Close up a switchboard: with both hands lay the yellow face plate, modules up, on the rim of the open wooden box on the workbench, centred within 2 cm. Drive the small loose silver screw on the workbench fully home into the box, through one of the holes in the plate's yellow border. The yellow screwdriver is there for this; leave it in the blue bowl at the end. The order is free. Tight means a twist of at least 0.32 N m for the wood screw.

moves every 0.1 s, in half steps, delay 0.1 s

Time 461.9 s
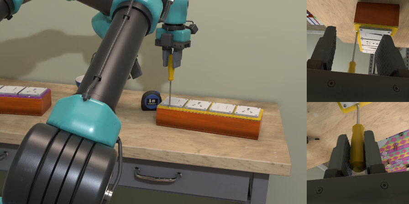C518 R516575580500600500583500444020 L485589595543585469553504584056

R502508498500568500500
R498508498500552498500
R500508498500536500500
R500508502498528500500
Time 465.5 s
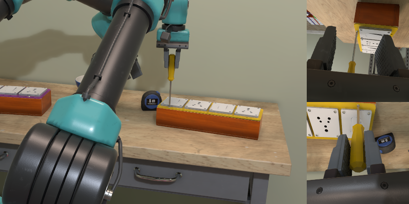C518 R516575579500600500401500513020 L485589595543585469553504584056

R496506500500570498500
R500506500500544500500
hold
hold
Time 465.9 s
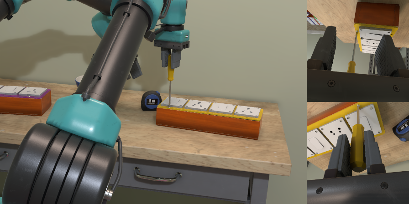C518 R515575579500600500416500554020 L485589595543585469553504584056

hold
R500500500500496500500
R500494500500482500500
R500494500500448500500
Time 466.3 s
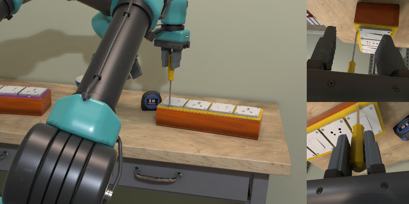C518 R515575579500600500415500553020 L485589595543585469553504584056

R500496500500414500500
R502500500500398500500
R504500500500394500500
R504500500500394500500
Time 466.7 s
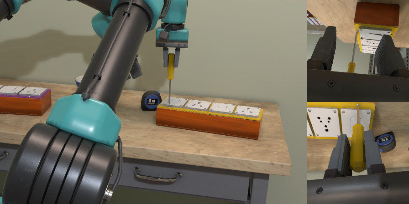C518 R515574579500600500400500500020 L485589595543585469553504584056

R502500502500396500500
R502500502500396500500
R498500504498394498500
R498498502500394498500
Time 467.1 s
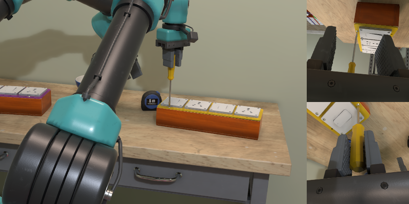C518 R516574579500600500430500428020 L485589595543585469553504584056

R500500502500394500500
R502498500500396500500
R498500504498396500500
R498498502500394500500
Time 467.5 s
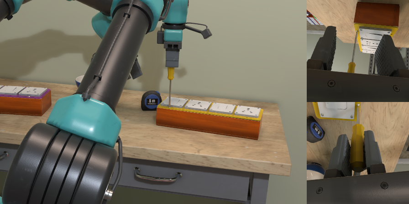C518 R516574579500600500504500400020 L485589595543585469553504584056

R500502502500394500500
R500500500500396500500
R498502504498402500500
R498502500500440500500
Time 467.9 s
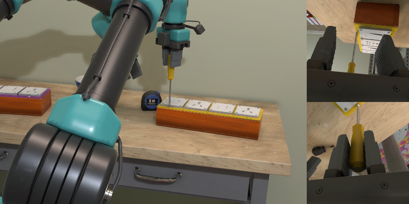C518 R516574580500600500575500433020 L485589595543585469553504584056

R498506500500478500500
R502502500
R504502500
hold
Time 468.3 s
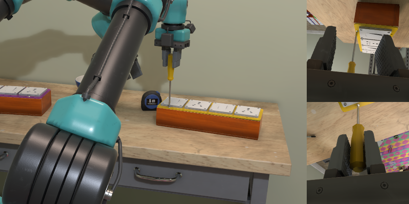C518 R516574580500600500590500456020 L485589595543585469553504584056

hold
hold
R500502500
R502504500500504500500
R502506500500508500500
